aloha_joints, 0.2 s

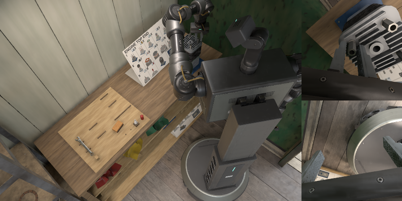R joints 17 28 -123 57 0 -25 -136, 106 -322 537, 0 0 -100, -97 26 0, 110. L joints 103 0 -113 72 -72 19 150, 587 50 1114, 1 0 -100, 20 98 0, 21. Torso joints 891. Base. Camera -557 420 2332, 52 0 -85, -15 -98 -9
[1.803, 0.007, -1.972, 1.251, -1.262, 0.338, 2.617, 0.19, 0.295, 0.483, -2.142, 0.997, -0.006, -0.438, -2.378, 1.00, 0.891, 0.000, 0.000, 0.000]

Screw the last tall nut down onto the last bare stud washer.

[1.803, 0.009, -1.972, 1.253, -1.263, 0.337, 2.619, 0.08, 0.295, 0.483, -2.142, 0.997, -0.006, -0.438, -2.378, 1.00, 0.891, 0.000, 0.000, 0.000]
